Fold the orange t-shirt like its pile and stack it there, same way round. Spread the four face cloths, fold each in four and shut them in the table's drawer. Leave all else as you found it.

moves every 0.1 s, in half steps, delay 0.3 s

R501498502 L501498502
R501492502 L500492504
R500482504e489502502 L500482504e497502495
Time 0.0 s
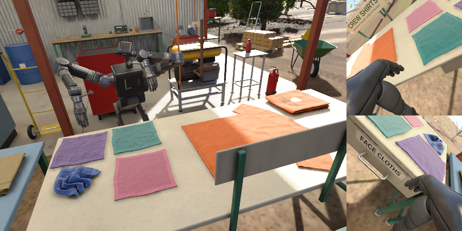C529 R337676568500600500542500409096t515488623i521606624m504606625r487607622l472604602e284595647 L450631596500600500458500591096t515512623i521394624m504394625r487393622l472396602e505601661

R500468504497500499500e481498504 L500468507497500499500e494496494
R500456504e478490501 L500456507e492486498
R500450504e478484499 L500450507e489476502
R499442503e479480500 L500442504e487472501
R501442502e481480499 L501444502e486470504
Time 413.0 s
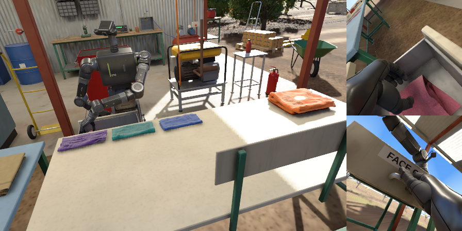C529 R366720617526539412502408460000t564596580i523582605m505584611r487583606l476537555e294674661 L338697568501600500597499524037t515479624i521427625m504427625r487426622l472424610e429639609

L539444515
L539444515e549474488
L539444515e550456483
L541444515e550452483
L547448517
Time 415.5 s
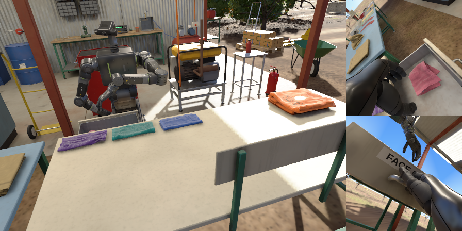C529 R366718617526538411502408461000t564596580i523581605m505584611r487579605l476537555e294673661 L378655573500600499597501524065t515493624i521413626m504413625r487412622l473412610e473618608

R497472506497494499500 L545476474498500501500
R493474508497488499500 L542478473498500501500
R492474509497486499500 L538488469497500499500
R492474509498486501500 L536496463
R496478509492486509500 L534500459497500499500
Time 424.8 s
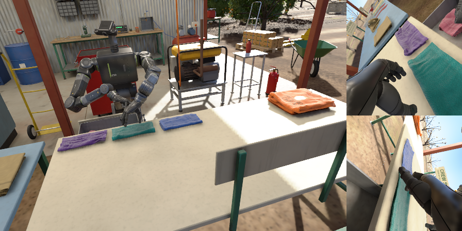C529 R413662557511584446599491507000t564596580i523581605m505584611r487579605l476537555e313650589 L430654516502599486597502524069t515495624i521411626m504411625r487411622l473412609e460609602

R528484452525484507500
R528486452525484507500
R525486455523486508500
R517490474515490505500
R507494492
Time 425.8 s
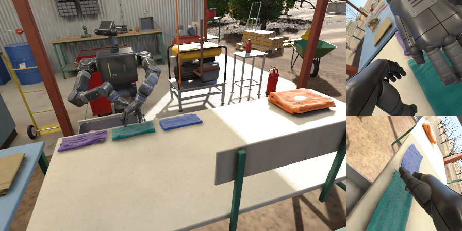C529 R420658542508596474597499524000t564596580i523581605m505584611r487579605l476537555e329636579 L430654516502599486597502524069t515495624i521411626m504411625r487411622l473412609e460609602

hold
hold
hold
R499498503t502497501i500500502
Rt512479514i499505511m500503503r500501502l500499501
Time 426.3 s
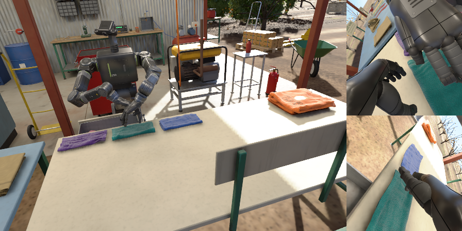C529 R420658541508596474597499524000t564596580i523581605m505584611r487579605l476537555e329636579 L430654516501599486597502524069t515495624i521411626m504411625r487411622l473412609e460609602

Rt507448533i498516518m500510509r500506508l501495513
Rt480420542i498526514m499517512r500518514l499506540
Rt444413531i499519507m499517510r500521513l497541552
Rt445439513i499504502m499509505r501517507l497566535
Rt469471501i500499501m500505502l499561508
Rt491487497r500504501l500529495
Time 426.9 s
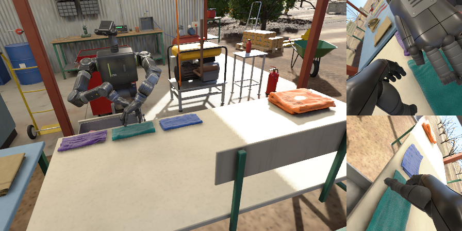C529 R420658542508596474597499524032t571550611i522599623m505594620r487587614l474531571e329636579 L430654516502599486597502524069t515495624i521411626m504411625r487411622l473412609e460609602

Rt495495498m500502500r500504500l500511495
R499500503t495504500i500497501m500496500r500495500l500497502 L499500505
R502510503499500498500t496512501i500491501m500490500r500488500l500491504 L495514507
R504522502497500499500t498515501i500489500m500488500r500488500 L494530510
R505530504497500499500m500488500r500490500 L493540511
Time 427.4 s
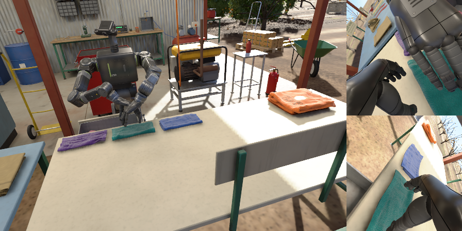C529 R420658542508596474597499524096t519489623i521604625m504606625r488605622l473600605e329636579 L430654516502599486597502524069t515495624i521411626m504411625r487411622l473412609e460609602

R505530504497500499500t500505500i500496498m500495500r500495500 L493540511
R505530504497500499500i500500499m500495500r500496500 L491538512
R505528504t500500498i500497500 L491538512e505518504
R505530504497500499500t500506500i500491500m500494499r500499500 L491538512
R505528504t500501500i500498500m500499500 L493536508
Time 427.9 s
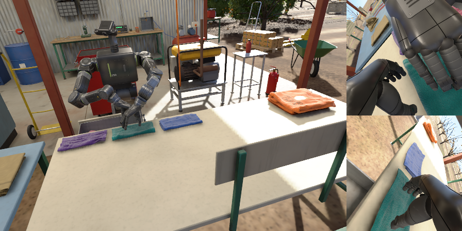C529 R421665542509596472597498524072t515505626i521591625m504591625r488590622l473591609e328640581 L429662518502599486597502524069t515495624i521411626m504411625r487411622l473412609e463615603

R504522502 L495528507
R501518502i500503500 L498520504
R499516503 L499514503
R499514503 L499514503
R499514503 L499514503
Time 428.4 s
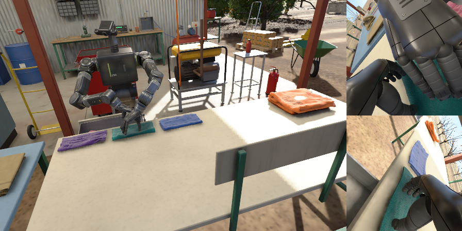C529 R422671542509595471597498524067t515506625i521588625m504588625r488589622l473591609e329643582 L427671519502599486597502524069t515495624i521411626m504411625r487411622l473412609e463619604

R498512501 L499512503
R498508501 L499506503
R498506501
L499504503
hold
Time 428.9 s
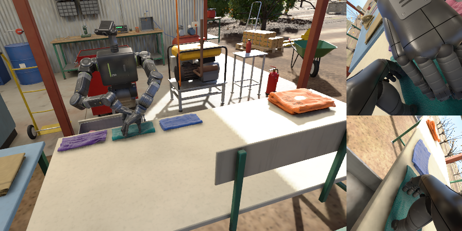C529 R422675542509595471597498524068t515505624i521589625m504588625r488589622l473591609e328644583 L427675519501599486597502524069t515495624i521411626m504411625r487411622l473412609e462621604

Ri500499500m500499500 Lt500497501m500501500
Rt500505500i500495500m500495500r500495500l500495501 Lt500493501i500504500m500505500r500504500l499503500
Rl500495501 Lt500494500l499503500
Ri500494500m500495500r500495500l500496500 Lt501496500i500505500m500505500r500504500l499501499
Rt501505500i500495500m500495500r500495500l499501499 Lt501497500i500505500m500505500r500505500l499498499
Rt501505500i500494500m500495500r500495500l499503498 Lt501496500i500505500m500505500r500505500l499497498
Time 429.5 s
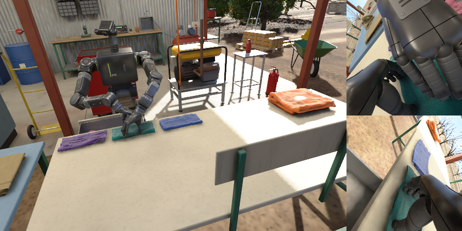C529 R422675542509595471597498524066t514506624i521587625m504586625r488587622l473587610e328644583 L427675519502599486597502524065t514493625i521413625m504414625r487413622l473415610e461621604

Rt501505500m500495500r500495500l499506498 Li500505500m500505500r500505500l499495498
Rt501505500i501495500m500495500r500495500l499508498 Lt501495500i500505500m500505500r500505500l499492498
Rt501505500i501495500m500495500r500495500 Lt501495500i500505500m500505500r500505500
Rt501505500m500495500r500495500 Lt501495500i500505500m500505500r500505500
Rt501505500i500495500m500495500r500495500 Lt501495500i500505500m500505500r500505500
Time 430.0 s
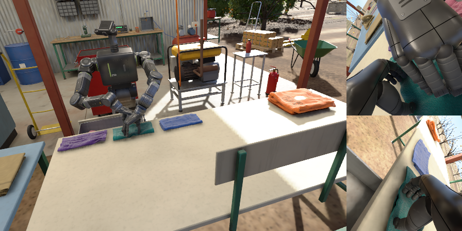C529 R422675542509595471597498524055t514511624i520582625m504578625r488579622l473583611e328644583 L427675519502599486597502524055t514490624i521418625m504421625r487420622l473417611e461621604

Rt501505500i500495500m500495500r500495500 Lt501495500i500505500m500505500r500506500
Rm500495500r500495500 Lt501495500i500505500m500505500r500506500
Rt501504500i500495500m500495500r500495500 Lt501495500i500505500m500505500r500506500
Rt501504500m500495500r500495500 Li501505500m500505500r500506500
Rt501504500i500496500m500495500r500495500 Lt500496500i501505500m500505500r500506500
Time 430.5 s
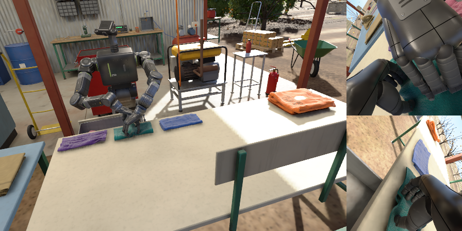C529 R422675542510595471597498524042t514516624i521577625m504570625r488571622l472590609e328644583 L427675519501599486597502524043t514485624i520425625m504429625r487429622l472410609e461621604

Rt501504500i501496500m500495500r500495500 Lt500496500i500505500m500505500r500506500
Rt501504500i501496500m500495500r500495500 Lt500495500i500505500m500505500r500506500
Rt501504500i501496500m500494500r500495500 Lt501495500i500505500m500505500r500506500
Rt501504500i500496500m500494499r500495500 Lt501495500i500506500m500505500r500506500
Rt501504500i500496500m500494499r500495500 Lt501495500i500506500m500506500r500506500
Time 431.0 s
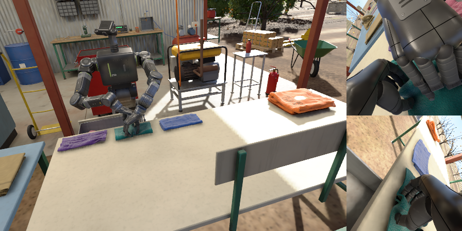C529 R422675542510595471597498524033t514520624i521573625m504562626r488563622l472590609e328644583 L427675519501599486597502524031t514480624i521431626m504436626r487438622l472410609e461621604

Rt501505500i500496500m500494500r500495500 Lt501495500i500506500m500506500r500506499
Ri500496500r500495500 Lt500495500i500506500m500506500r500506499
Rt501505500i500496500m500495500r500495500 Lt500495500i500506500m500506500r500506500
Rt501505500i500496500m500494499r500495500 Lt500494500i500507500m500506500r500505500
Rt501505500i500496500m500494499r500495500 Lt501494500i500507500m500507499r500504500
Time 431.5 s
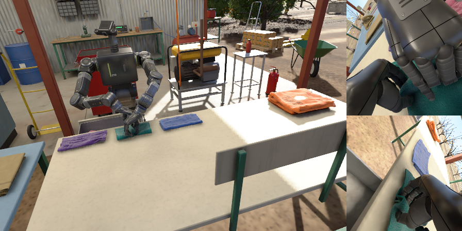C529 R422675542510595471597498524022t514524624i521568625m504555626r488555622l472590609e328644583 L427675519501599486597502524018t515475625i521439626m504444626r487447621l472410609e461621604

Rt501506500i500496500m500494499r500495500 Lt501493499i500508499m500507498
Rt501507499i500496500 Lt501497499i500509498m500506498
Ri500496501 Li500508498m500503498
Rt501502499i501496500m500497498 Lt502478494i499511496m501507496
Ri501495500 Lt504462485i498518491m501511494l501501500
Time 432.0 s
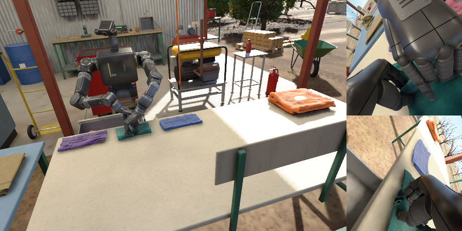C529 R422675542510595471597498524015t514527625i520563625m504551627r488548622l472590609e328644583 L427674519501599486597502524011t514474625i521447626m503449627r487453622l472410609e461621604

Ri500493500m500497499 Lt507452476i498523487m502514492l501502501
Ri500494500
Ri500493499m501498499 Lm504514492l500502501
Rm501497499 Lt506456477i498524487m504515492
Rt503521494i499488495m501493496 Ll500501500
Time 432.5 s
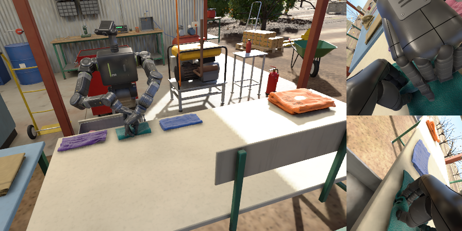C529 R422675542510595471597498524013t513526625i521558626m503550626r488548622l472590609e329644583 L427675519501599486597502524005t515470624i521449625m502450626r487453621l472411609e461621604

Rt505537486i499481492m501488494l500499500 Lt506456477m503516492
Rt507546478i498477488m501486492l500498501 Lt506455476i497525487l500499500
hold
Ri494482491m501484491l500498501
Rt508543478i496480490 Lm501517491
